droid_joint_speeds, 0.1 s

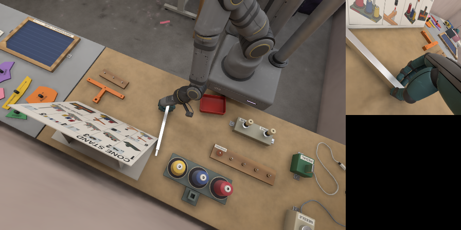R joints 61 36 31 138 57 -43 -26, 334 -220 17, 4 1 -100, 28 -96 1, 15, tips 14 23 104, 18 51 104, 3 49 106. Torso joints 575. Base. Camera 620 -101 761, -35 -10 -93, -40 91 5

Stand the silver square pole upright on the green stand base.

[-0.50, 0.29, 0.02, -0.65, 1.03, -0.38, -0.87, 0.65, -0.010, 0.006, -0.001, 0.000, 0.000, 0.000, 0.000, 0.018, -0.002, 0.000, 0.000, 0.000, 0.00]
